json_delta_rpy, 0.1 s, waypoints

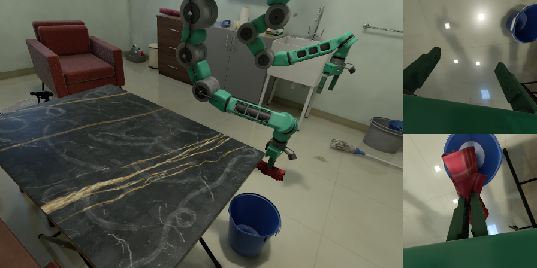R 394 -36 571, -1 0 -100, 28 -96 0, 7. L 278 428 849, 0 0 -100, 0 -100 0, 104. Base. Camera 829 -782 1244, -67 50 -55, 55 83 9

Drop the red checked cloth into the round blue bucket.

{"right": {"position": {"x": 4.0, "y": -5.9, "z": -97.7}, "rotation": {"roll": 0.0, "pitch": -0.2, "yaw": 0.5}, "grip": 0.04}, "left": {"position": {"x": 0.3, "y": 0.0, "z": 0.0}}}
